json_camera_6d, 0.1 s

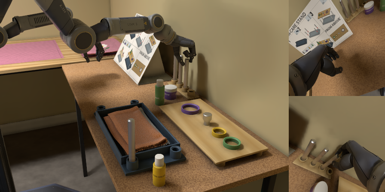R 177 -146 1230, 25 84 49, 90 -39 22, 10, tips 15 30 124, 16 66 125, 6 43 75, -10 40 66, -22 39 60. L -241 -175 1381, 0 91 41, -93 15 -32, 34, tips 15 -22 125, 21 -71 125, 4 -72 125, -13 -72 122, -28 -74 109. Base. Camera 521, -1 -91 -41
{"right": {"position": [0.177, -0.146, 1.230], "rotation": [-0.368, -0.382, 0.847, 0.897, -0.386, 0.216], "gripper": 0.010, "thumb": [0.015, 0.030, 0.124], "index": [0.016, 0.066, 0.125], "middle": [0.006, 0.043, 0.075], "ring": [-0.010, 0.040, 0.066], "little": [-0.022, 0.039, 0.060]}, "left": {"position": [-0.241, -0.175, 1.381], "rotation": [0.356, 0.380, -0.853, -0.934, 0.149, -0.323], "gripper": 0.034, "thumb": [0.015, -0.022, 0.125], "index": [0.021, -0.071, 0.125], "middle": [0.004, -0.072, 0.125], "ring": [-0.013, -0.072, 0.122], "little": [-0.028, -0.074, 0.109]}, "base": [0.000, 0.000, 0.000]}

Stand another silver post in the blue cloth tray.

{"right": {"position": [0.177, -0.146, 1.230], "rotation": [-0.368, -0.382, 0.847, 0.897, -0.386, 0.216], "gripper": 0.005, "thumb": [0.015, 0.033, 0.124], "index": [0.016, 0.062, 0.125], "middle": [0.007, 0.043, 0.074], "ring": [-0.010, 0.040, 0.067], "little": [-0.021, 0.039, 0.060]}, "left": {"position": [-0.241, -0.175, 1.381], "rotation": [0.356, 0.381, -0.853, -0.934, 0.149, -0.324], "gripper": 0.034, "thumb": [0.015, -0.022, 0.125], "index": [0.021, -0.071, 0.126], "middle": [0.004, -0.072, 0.126], "ring": [-0.013, -0.072, 0.122], "little": [-0.028, -0.074, 0.109]}, "base": [0.000, 0.000, 0.000]}
